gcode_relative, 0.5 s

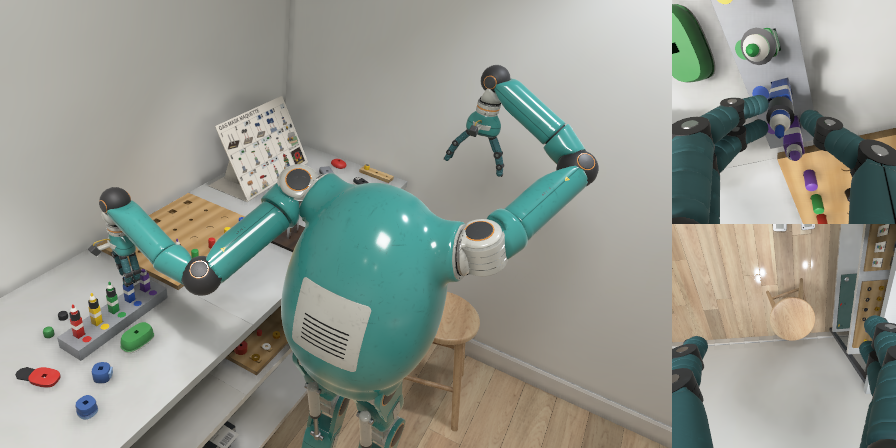R 362 -89 1232, 0 0 -100, 0 100 0, 126, tips 0 -75 146, 12 74 147, -12 74 147. L -279 595 900, 1 0 -100, 29 96 0, 26, tips 0 23 145, 12 -21 147, -12 -21 146. Base. Camera -1047 -433 1896, 74 39 -55, 52 -85 9

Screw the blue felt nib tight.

T2 G91 G1 X-2.0 Y-0.5 Z0.2 A-0.1 B0.5 C61.8 S26.2
